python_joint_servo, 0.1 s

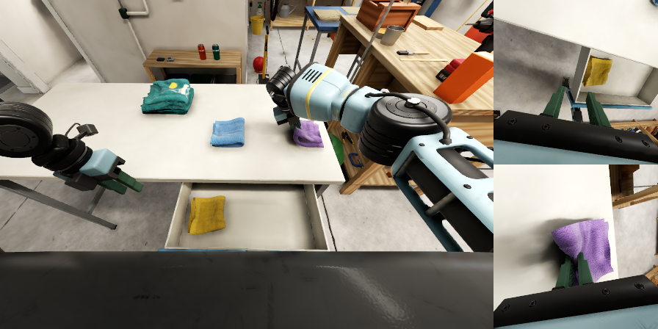R joints 112 6 -102 43 -108 90 -142, 672 -196 857, 8 -45 -89, 0 -89 45, 9. L joints 136 78 -115 129 100 -72 48, 378 302 923, 0 -26 -97, 0 -97 26, 41. Torso joints 409. Base. Head 0 55. Camera 185 0 1303, 57 0 -82, 0 -100 0
right.servo_j([1.947, 0.105, -1.789, 0.744, -1.880, 1.576, -2.476])
right.gripper.move(0.009)
left.servo_j([2.375, 1.357, -2.002, 2.247, 1.741, -1.248, 0.838])
left.gripper.move(0.041)
torso.move(0.409)
base.move(0.000, 0.000, 0.000)
head.move(0.000, 0.959)

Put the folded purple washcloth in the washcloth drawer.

right.servo_j([2.006, 0.161, -1.783, 0.860, -1.869, 1.636, -2.446])
right.gripper.move(0.006)
